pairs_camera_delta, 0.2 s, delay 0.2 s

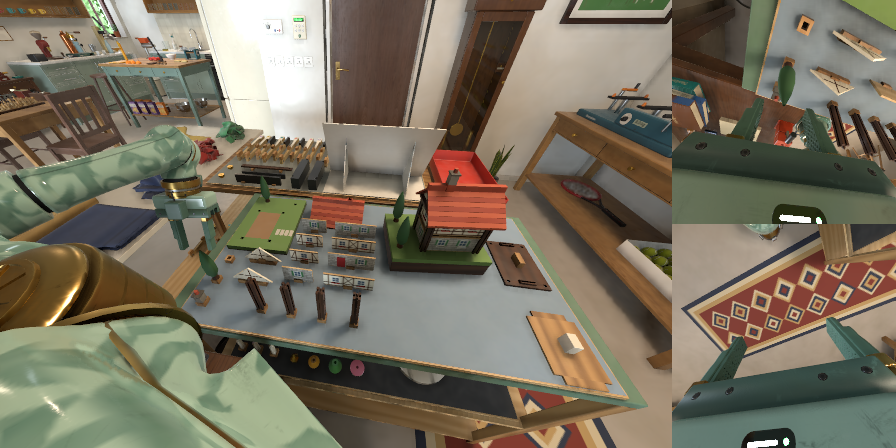R 477 403 -5, 1 74 67, 35 -63 69, 110. L -323 47 523, 0 93 38, 100 1 -1, 54. Base. Head 39 42. Camera 540, 0 -74 -67

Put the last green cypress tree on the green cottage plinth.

R: position x=+0 y=+0 z=+0 | L: position x=+0 y=+5 z=+1 rotation rx=+0.1 ry=-0.2 rz=-0.2
